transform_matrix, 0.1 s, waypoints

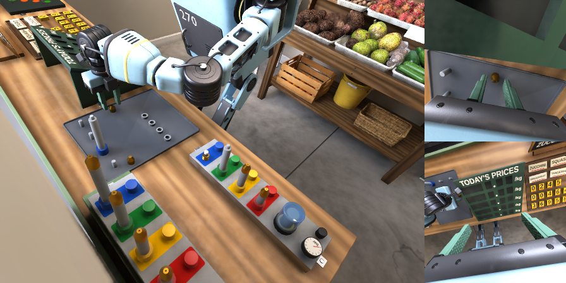R 438 -193 374, 0 0 -100, 0 -100 0, 110. L 503 38 38, 0 0 -100, -100 -2 0, 36. Base. Camera 739 676 575, -53 -43 -73, -72 68 12
right matrix: 1.000 0.000 0.003 0.438 0.000 -1.000 0.003 -0.193 0.003 -0.003 -1.000 0.374; gripper: 0.110
left matrix: 0.021 -1.000 -0.004 0.503 -1.000 -0.021 0.004 0.038 -0.004 0.004 -1.000 0.038; gripper: 0.036
base: 0.000 0.000 0.000

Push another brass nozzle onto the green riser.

right matrix: 1.000 0.000 0.000 0.438 0.000 -1.000 0.000 -0.193 0.000 0.000 -1.000 0.374
left matrix: 0.021 -1.000 -0.003 0.503 -1.000 -0.021 0.004 0.038 -0.004 0.003 -1.000 0.021
base: -0.001 0.000 0.000
